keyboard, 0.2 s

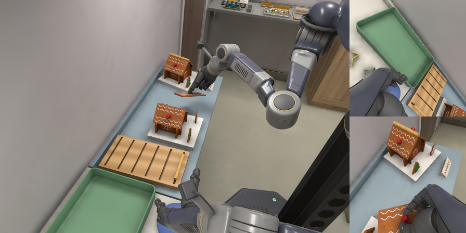R 100 611 876, -57 76 -31, 12 45 88, 6, tips 15 30 124, 16 58 126, 6 44 66, -9 41 59, -21 41 54. L 32 498 316, -4 37 93, 69 -66 29, 96, tips 15 12 123, 21 -106 124, 4 -106 125, -13 -107 122, -28 -104 102. Base. Camera 722, 3 66 75, 100 -5 0

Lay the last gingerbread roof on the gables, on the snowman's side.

R> a14 r5 s16 k4 e7 l2 x6
